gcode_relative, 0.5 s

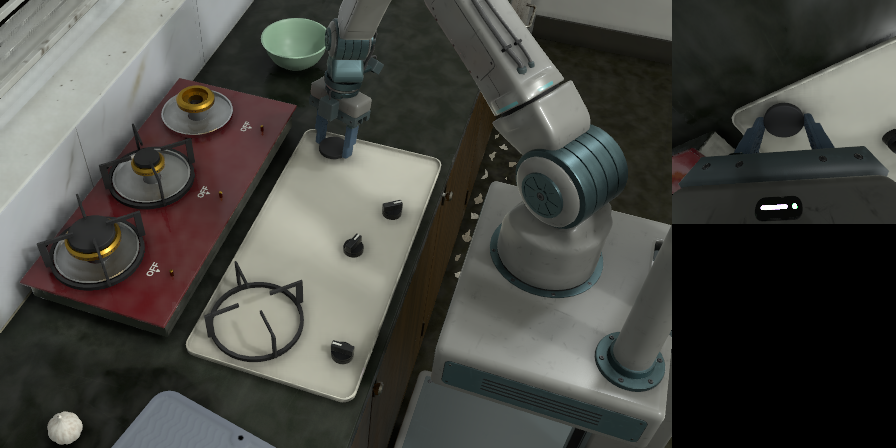R 489 -265 24, 6 16 -99, -94 33 0, 56. Camera 100 828 1067, 22 -64 -74, -94 -34 1

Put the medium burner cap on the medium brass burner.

G91 G1 X12.2 Y2.5 Z63.0 A0.0 B-0.1 C-0.5 S46.3
